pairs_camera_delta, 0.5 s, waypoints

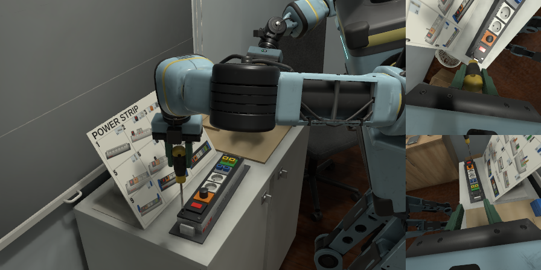R 173 -174 1275, -35 89 -28, -89 -22 41, 46. L -56 64 943, 2 85 52, 99 5 -13, 33. Base. Camera 753, -2 -86 -51

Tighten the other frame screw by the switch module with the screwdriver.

R: position x=+0 y=+0 z=+0 | L: position x=-1 y=+0 z=-1 rotation rx=-1.6 ry=-52.1 rz=-30.9 grip=-33 | base forward=+0 left=+0 turn_left=+0.0
